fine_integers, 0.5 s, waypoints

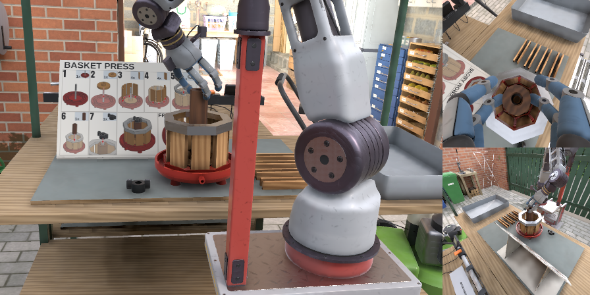R 744 188 252, 31 -52 -79, -86 -51 -1, 61, tips 18 -39 146, 18 39 146, -18 29 146, -18 -29 146. Base. Camera -410 334 472, 94 -16 -31, -16 -99 5
74416,18759,25162,23519,-13510,8032,6121,1838,-3867,14645,1842,3854,14606,-1842,2899,14562,-1842,-2896,14632,0,0,0

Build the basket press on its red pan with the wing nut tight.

74447,18778,20247,23551,-13519,8017,6116,1838,-3883,14645,1842,3887,14609,-1842,1038,14063,-1842,-1080,14172,3,22,0
